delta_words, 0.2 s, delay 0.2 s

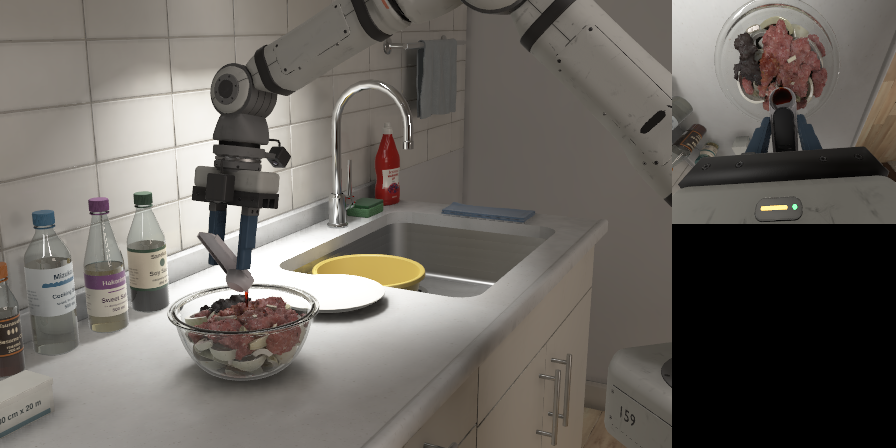R -148 301 1039, -11 98 -18, 87 0 -50, 36. Camera 475, 0 24 97, 100 1 0

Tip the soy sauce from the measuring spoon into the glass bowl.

R right 9 up 7 away 14 tipnear 15 tipleft 9 close 10
